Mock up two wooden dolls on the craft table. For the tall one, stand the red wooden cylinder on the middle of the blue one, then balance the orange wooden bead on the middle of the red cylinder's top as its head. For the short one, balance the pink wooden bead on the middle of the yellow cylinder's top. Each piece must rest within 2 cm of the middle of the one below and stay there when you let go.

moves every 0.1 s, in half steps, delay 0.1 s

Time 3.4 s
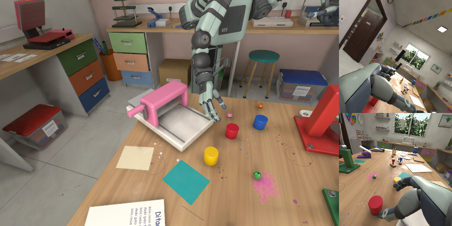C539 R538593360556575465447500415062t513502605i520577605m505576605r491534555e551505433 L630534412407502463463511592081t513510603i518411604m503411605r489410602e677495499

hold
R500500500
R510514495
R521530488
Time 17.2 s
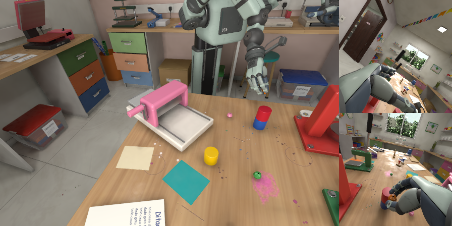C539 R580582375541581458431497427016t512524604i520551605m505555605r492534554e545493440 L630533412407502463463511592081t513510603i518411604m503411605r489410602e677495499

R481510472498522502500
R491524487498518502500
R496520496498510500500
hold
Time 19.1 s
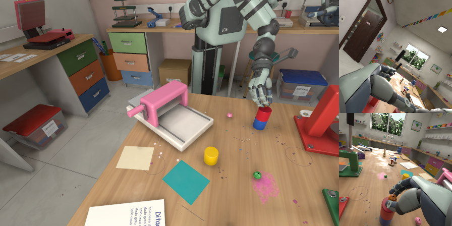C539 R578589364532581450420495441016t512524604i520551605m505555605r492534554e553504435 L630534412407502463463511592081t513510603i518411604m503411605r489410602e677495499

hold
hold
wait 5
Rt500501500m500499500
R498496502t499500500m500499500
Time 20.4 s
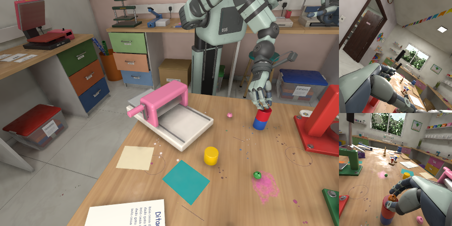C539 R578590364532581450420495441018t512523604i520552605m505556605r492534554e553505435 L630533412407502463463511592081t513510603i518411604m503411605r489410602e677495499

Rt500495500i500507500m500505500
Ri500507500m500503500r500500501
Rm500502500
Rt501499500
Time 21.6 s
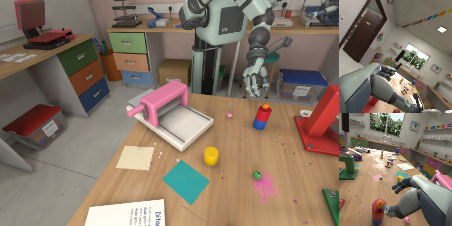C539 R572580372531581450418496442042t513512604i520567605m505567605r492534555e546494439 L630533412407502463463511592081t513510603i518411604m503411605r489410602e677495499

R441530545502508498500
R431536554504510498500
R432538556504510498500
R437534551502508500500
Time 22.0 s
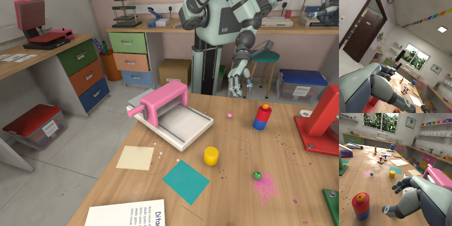C539 R560587381529581450415498448042t513512604i520567605m505567605r492534555e542493438 L630534412407502463463511592081t513510603i518411604m503411605r489410602e677495499

R448534538502508500500
R464538524
R481544508502504500500
R495546494
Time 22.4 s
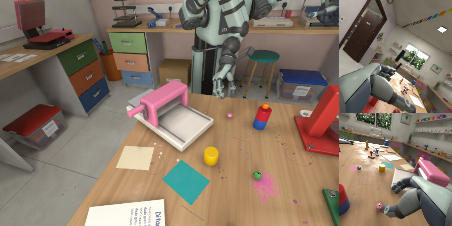C539 R550595388527582449413499452042t513512604i520567605m505567605r492534555e543498435 L630533412407502463463511592081t513510603i518411604m503411605r489410602e677495499

R503536490500502498500
hold
hold
hold
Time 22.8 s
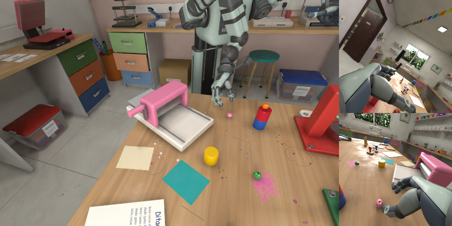C539 R551601386527582449412500453042t513512604i520567605m505567605r492534555e545502433 L630534412407502463463511592081t513510603i518411604m503411605r489410602e677495499

hold
R503512494
R509526487
R512536481
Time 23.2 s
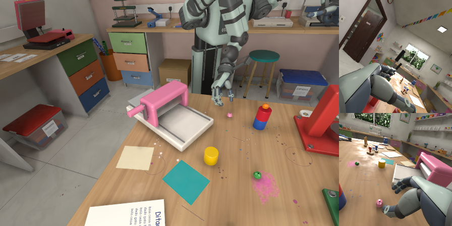C539 R551602385527582449412500453042t513512604i520567605m505567605r492534555e546504431 L630533412407502463463511592081t513510603i518411604m503411605r489410602e677495499

R512538479t500502500i500499500m500498500
R510534481m500499500
R506526485t500502500
R505518489500500500500i500499500m500499500
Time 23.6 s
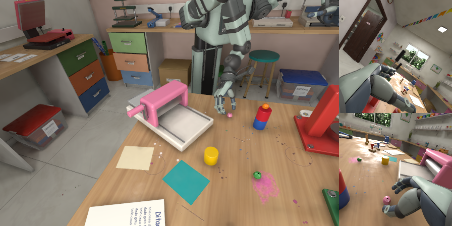C539 R554609382527582449412500453040t513513604i520567605m505566605r492534555e548510429 L630534412407502463463511592081t513510603i518411604m503411605r489410602e677495499

R503514494t500501500
R502508496t500501500
Rt500501500r500500499
Ri500498500m500499500r500500501
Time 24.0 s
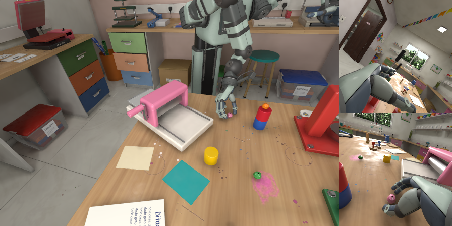C539 R555612380527582449412500453038t513514604i520566605m505565605r492534555e549513428 L630533412407502463463511592081t513510603i518411604m503411605r489410602e677495499

Ri500499500r501500500
Rt500501500r500500499
Rr500500499
hold
R500502502m500499500
R500504502
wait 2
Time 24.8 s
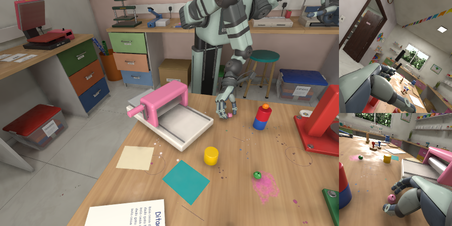C539 R555612380527582449412499453037t513515604i520565605m506564605r492534554e549513428 L630533412407502463463511592081t513510603i518411604m503411605r489410602e677495499

hold
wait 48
R496482504
R494460505
R488438497500502500500t500501500m500499500
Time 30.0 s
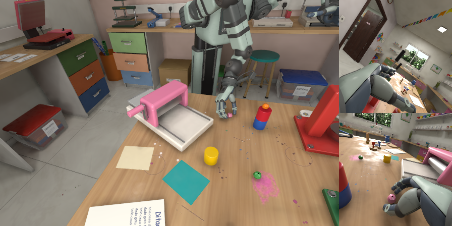C539 R554610380527582449412500453036t513515604i520565605m505564605r492534554e548510429 L630534412407502463463511592081t513510603i518411604m503411605r489410602e677495499

R479434488500504500500
R468448467500506500500t500502500i500497500m500497500r500500501
R460468446500508500500t500506500i500494500m500494500
R454478427500508502500t500509500i500491500m500491500
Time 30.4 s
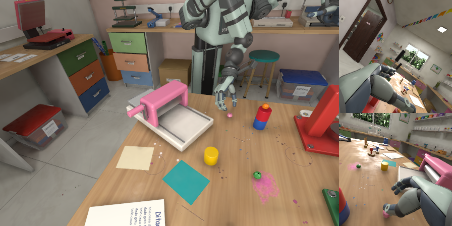C539 R551600377526582449411500455035t513516604i520564605m505562605r492534554e543503431 L630533412407502463463511592081t513510603i518411604m503411605r489410602e677495499

R446480415498510502500t500511500i500490500m500489500
R444478412498512502500t500509500i500490500m500495500
R442478412498512502500t499503500i500495500m500495500
R442478410498512502500t499503500i500496500
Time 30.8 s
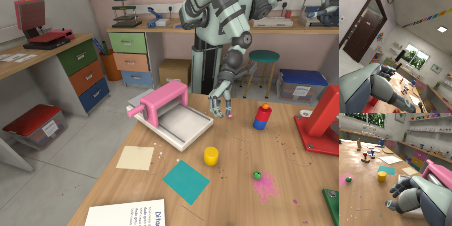C539 R539595357520582446407498462011t513527604i520552605m505552605r492534555e534505428 L630534412407502463463511592081t513510603i518411604m503411605r489410602e677495499

R442480412498510502500t500500499i499500500
R449484419498508502500t500501500i500499500
R456490430498508500500t500501500
R469508453498506500500
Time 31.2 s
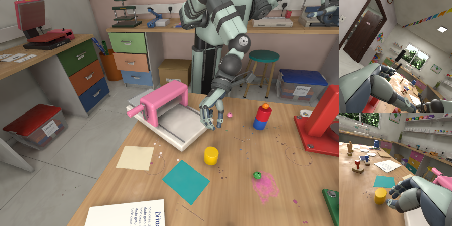C539 R528591339515582444405496469009t513528604i520550605m505549605r492534555e532512424 L630533412407502463463511592081t513510603i518411604m503411605r489410602e677495499

R481522474500506500500i500499500
R493520491
hold
R500498502498500500500
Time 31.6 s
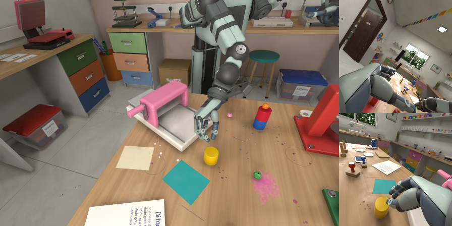C539 R525595333513582444404496472007t513529604i520549605m505549605r492534555e532518422 L630534412407502463463511592081t513510603i518411604m503411605r489410602e677495499

hold
R500498504t500498500i500502500m500502500
R506500519t500494500i500506500m500506500
R514498537t500491500i500509500m500509500
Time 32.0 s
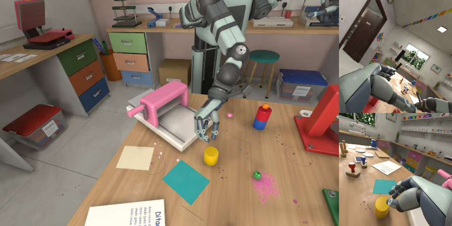C539 R525595334513582444404496472008t513529604i520549605m505550605r492534555e533518422 L630533412407502463463511592081t513510603i518411604m503411605r489410602e677495499

R524496558500498500500t500489500i500511500m500511500
R532496575500498498500t500489500i500511500m500511500
R540496588t500490500i500509500m500509500
R541496594502498498500i500506500
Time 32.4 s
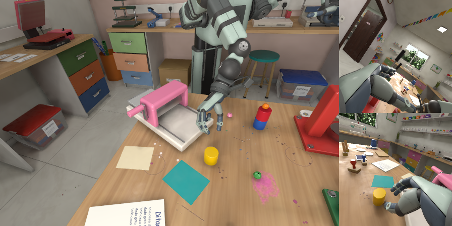C539 R530594344514582444404496471030t513518604i520561605m505561605r492534555e533511425 L630533412407502463463511592081t513510603i518411604m503411605r489410602e677495499

R543496596
R543496596m500501500
R543496596500500498500
R543496596500498498500
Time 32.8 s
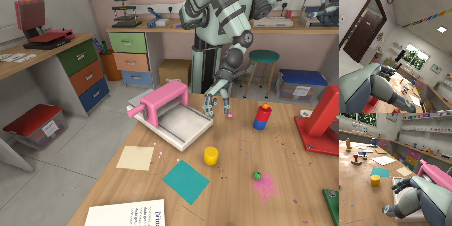C539 R540594366515582444405498470043t512511604i520567605m505567605r492534555e538501431 L630533412407502463463511592081t513510603i518411604m503411605r489410602e677495499

R540496592502498498500
R537498584
R534508567500500498500
R527520547
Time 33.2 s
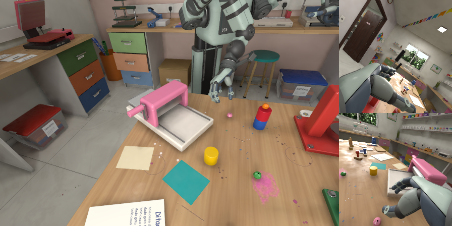C539 R547593383517582445405499469043t512511604i520567605m505567605r492534555e543498434 L630533412407502463463511592081t513510603i518411604m503411605r489410602e677495499

R520534520
R512540499502500498500
R505528493
R500510498
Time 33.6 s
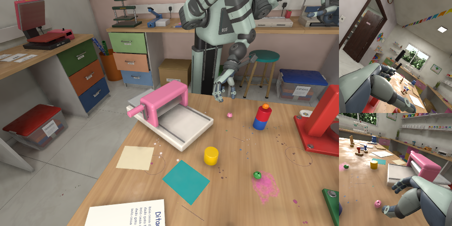C539 R552599388518582445405500469043t512511604i520567605m505567605r492534555e549503434 L630534412407502463463511592081t513510603i518411604m503411605r489410602e677495499

hold
hold
R501510492
R504524481
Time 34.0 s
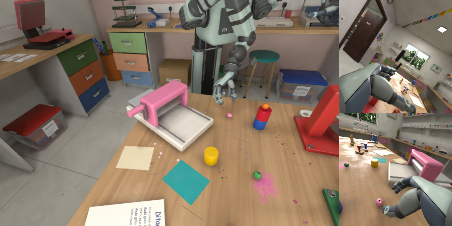C539 R552601388518582445405500469043t512511604i520567605m505567605r492534555e550505433 L630533412407502463463511592081t513510603i518411604m503411605r489410602e677495499

R506536477 L498500500
R505538475t500502500i500498500m500498500
R506532477i500499500m500499500
R504526483t500504500i500499500m500498500r500500499
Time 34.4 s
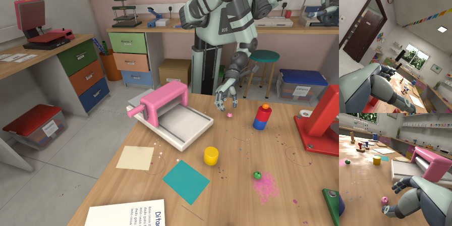C539 R554608382518582445405500469041t513512604i520566605m505566605r492534555e552512430 L630534412407502463463511592081t513510603i518411604m503411605r489410602e677495499

R503520488t500503500i500498500m500498500r500500501
R501514492r500500499
R500506496i500499500r500500501
R498502500i500499500
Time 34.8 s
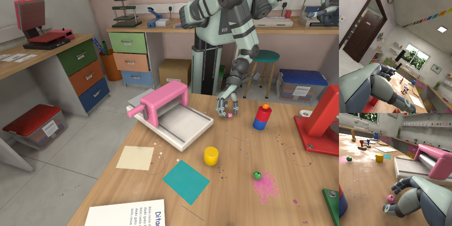C539 R555612380518582445405500469036t513515604i520564605m505564605r492534555e553515429 L630534412407502463463511592081t513510603i518411604m503411605r489410602e677495499

hold
hold
Rt500503500i500497500m500496500
Rt500505500i500495500m500495500
Ri500495500m500495500
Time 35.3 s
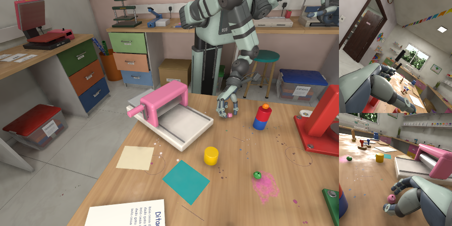C539 R555612380518582445405500469033t513516604i520562605m505562605r492534556e553515429 L630534412407502463463511592081t513510603i518411604m503411605r489410602e677495499

Rt500504500i500495500m500495500
Rt500504500i500495500m500496500
Rt500501500i500499500m500499500
Rt500503500i500499500m500499500r500500498
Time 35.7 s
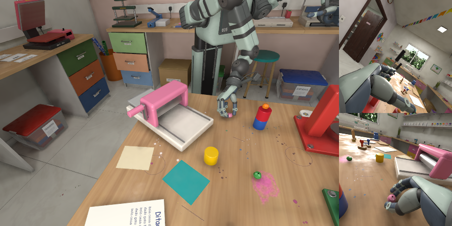C539 R555612380518582445405500469022t513521605i520556605m505556605r492534556e553515429 L630534412407502463463511592081t513510603i518411604m503411605r489410602e677495499

Rt500501500i500499500m500499500r500500499
Rt500504500i500495500m500495500
Rt500505500i500495500m500495500r500500501
Ri500495500m500495500
Rt500503499i500500499m500499499
Rr500500498
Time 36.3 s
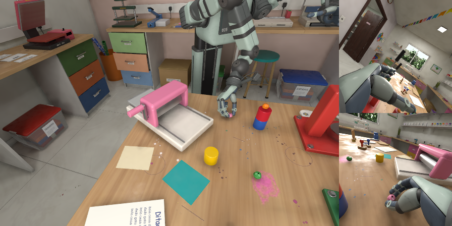C539 R555612380518582445405500469016t513524605i520551605m505554606r492534555e553515429 L630534412407502463463511592081t513510603i518411604m503411605r489410602e677495499

hold
Ri500499500m500497499
hold
hold
R496480504
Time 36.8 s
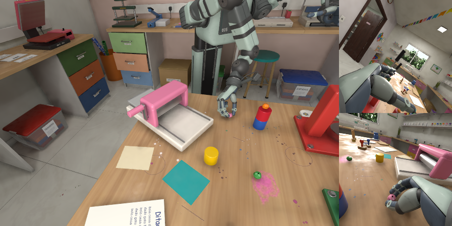C539 R555612380518582445405500469016t513524604i520551605m505554605r492534553e553515429 L630534412407502463463511592081t513510603i518411604m503411605r489410602e677495499

R494458505
R488438499
R481434488500502502500e467456510
R472450467500506502500
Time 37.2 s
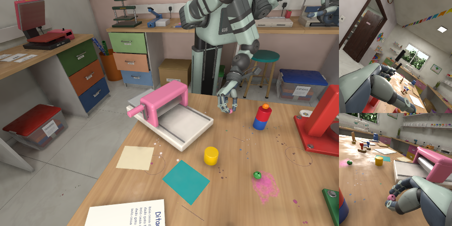C539 R554605380518582445405500469015t513524604i520551605m505554605r492534553e550509431 L630534412407502463463511592081t513510603i518411604m503411605r489410602e677495499

R464470448500508502500
R454480427500510502500
R446480415498510502500
R444480412498510502500
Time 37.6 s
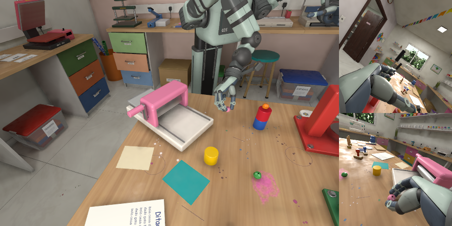C539 R547597369514582445403499474015t513524604i520551605m505554605r492534553e543505430 L630534412407502463463511592081t513510603i518411604m503411605r489410602e677495499

R444480410498512502500
R444480410498512502500
R444480412498510500500
R449482419500508500500
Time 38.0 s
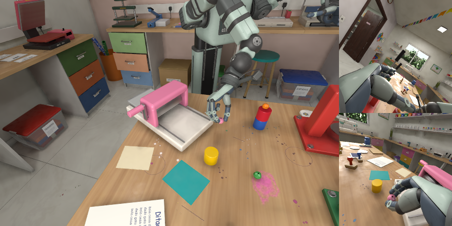C539 R535593350508582443402497482015t513524604i520551605m505554605r492534553e539511426 L630534412407502463463511592081t513510603i518411604m503411605r489410602e677495500

R456490430500508502500
R471508453498506502500
R483524474498504500500
R491520489498504500500
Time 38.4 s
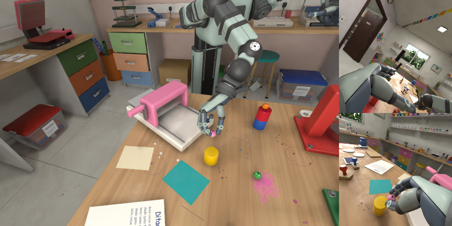C539 R527592335504582443401496487015t513524604i520551605m505554605r492534553e539520422 L630534412407502463463511592081t513510603i518411604m503411605r489410602e677495500

hold
hold
hold
hold
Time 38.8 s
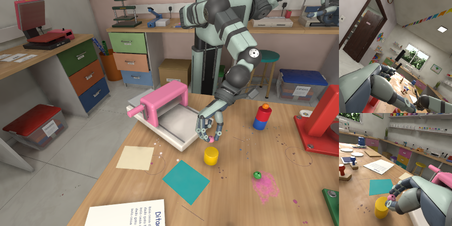C539 R525595333502582442401495489015t513524604i520551605m505554605r492534553e540525421 L630534412407502463463511592081t513510603i518411604m503411605r489410602e677495500

hold
R500500504
hold
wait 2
R501504488
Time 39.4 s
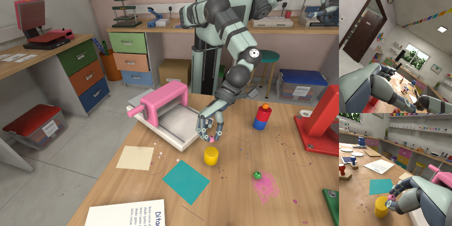C539 R526595334503582442401495489015t513524604i520551605m505554605r492534553e540524422 L630534412407502463463511592081t513510603i518411604m503411605r489410602e677495500

R501512474
R501522474
R498524484
R498520496
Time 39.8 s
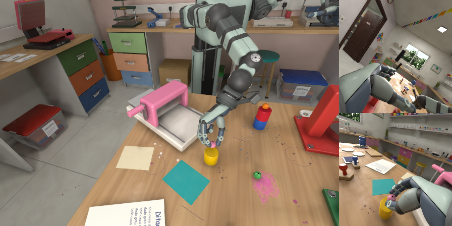C539 R526598329503582442401495489015t513524604i520551605m505554605r492534553e542534421 L630534412407502463463511592081t513510603i518411604m503411605r489410602e677495500

R498514502
hold
R498502504
hold
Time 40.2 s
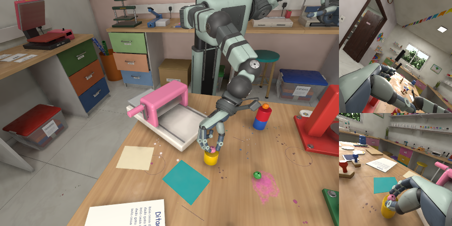C539 R526601329502582442401495489015t513524604i520551605m505554605r492534553e542537420 L630534412407502463463511592081t513510603i518411604m503411605r489410602e677495500

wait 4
R496498504
hold
hold
R498498504
Rm500498499r500500499
Rt500501500m500499500
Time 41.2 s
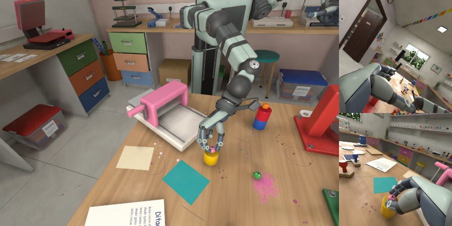C539 R526601329503582442401495489015t513524604i520551605m505554605r492534553e542536420 L630534412407502463463511592081t513510603i518411604m503411605r489410602e677495500

Rt500499500m500501500r500500501
Ri500501500r500500501
Rt500499500i500502500m500501500
Rt500499500m500501500
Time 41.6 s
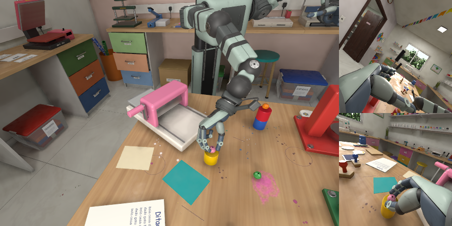C539 R526601329503582442401495489018t513523604i520552605m505555606r492534554e542536420 L630534412407502463463511592081t513510603i518411604m503411605r489410602e677495500

Rt500497500i500504500m500503500
Rt500495500i500507500m500506500
Rt500496500r500500501
Ri500505501
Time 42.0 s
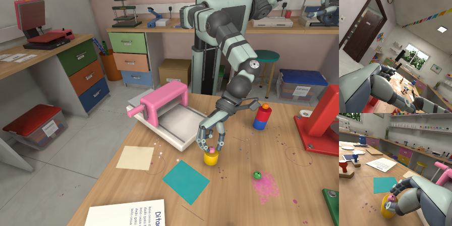C539 R526601329503582442401495489027t513519605i520558605m505560606r492534554e542536420 L630534412407502463463511592081t513510603i518411604m503411605r489410602e677495500

Rr500500501
Rr500500501
R498494504t500499500i500501500
R497482510t500495500i500504500m500504500
R498466518t500492500i500508500m500507500
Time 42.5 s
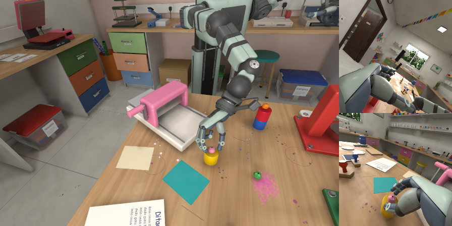C539 R526601329503582442401495489030t513518604i520561606m506561606r492534555e542536420 L630534412407502463463511592081t513510603i518411604m503411605r489410602e677495500

R497448527t500490500i500510500m500510500
R495442531t500489500i500511500m500511500
R495446531
R497456530t500495500
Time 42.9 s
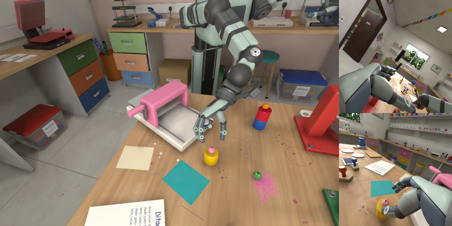C539 R526592333503581442401495489050t513508605i520571606m506571606r492534555e539523422 L630534412407502463463511592081t513510603i518411604m503411605r489410602e677495500

R496458535
R494458541
R492460541
R494466537
